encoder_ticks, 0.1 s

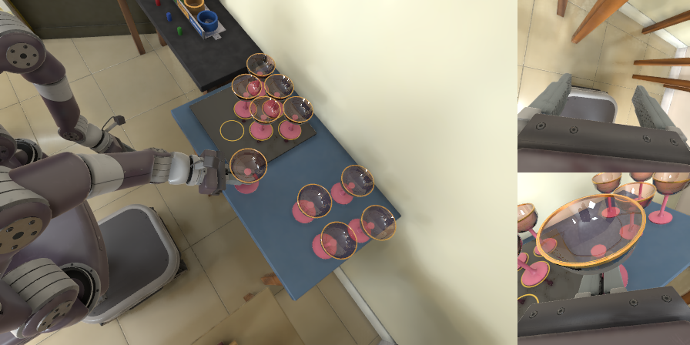R joints -19 -7 56 95 71 -46 142, 532 -185 889, 79 -44 -42, -48 -87 0, 9. L joints 14 9 73 111 -40 -41 -149, 304 154 628, 40 -33 -85, 6 -92 39, 94. Torso joints 522. Base. Camera 367 -372 1515, 28 27 -92, 82 -56 9
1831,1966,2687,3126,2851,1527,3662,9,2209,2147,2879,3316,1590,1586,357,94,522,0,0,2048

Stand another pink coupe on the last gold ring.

1764,2004,2676,3090,2871,1523,3653,6,2210,2147,2880,3316,1589,1586,357,94,522,0,0,2048
